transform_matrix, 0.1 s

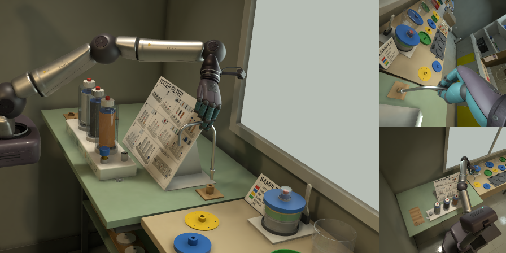R 579 -360 241, -23 7 -97, -27 -96 0, 0, tips 15 41 124, 24 49 125, 6 49 125, -10 41 57, -22 41 52. Base. Camera -117 -1527 744, 45 82 -35, 89 -45 8
matrix: 0.933 -0.274 -0.234 0.579 -0.266 -0.962 0.067 -0.360 -0.243 0.000 -0.970 0.241; gripper: 0.000; thumb: 0.015 0.041 0.124; index: 0.024 0.049 0.125; middle: 0.006 0.049 0.125; ring: -0.010 0.041 0.057; little: -0.022 0.041 0.052
base: 0.000 0.000 0.000

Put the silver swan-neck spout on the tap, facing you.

matrix: 0.879 -0.421 -0.221 0.556 -0.409 -0.907 0.103 -0.357 -0.244 0.000 -0.970 0.265; thumb: 0.016 0.049 0.121; index: 0.022 0.044 0.124; middle: 0.005 0.045 0.123; ring: -0.011 0.042 0.056; little: -0.022 0.042 0.051
